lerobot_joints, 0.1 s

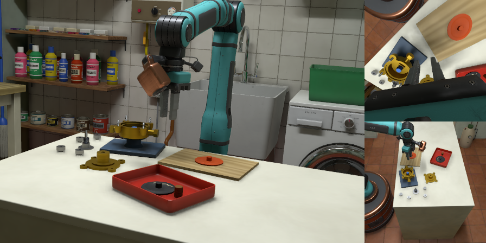R joints -12 -12 114 -1 79 25, 517 98 121, 0 -1 -100, 22 98 -1, 27. Camera 1495 763 351, -83 -52 -21, -54 84 6
{"j1.pos": -12.5, "j2.pos": -12.2, "j3.pos": 113.7, "j4.pos": -0.7, "j5.pos": 78.5, "j6.pos": 25.2, "grip.pos": 25}

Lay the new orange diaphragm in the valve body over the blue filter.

{"j1.pos": -21.2, "j2.pos": -10.8, "j3.pos": 113.7, "j4.pos": -0.3, "j5.pos": 77.1, "j6.pos": 33.9, "grip.pos": 25}
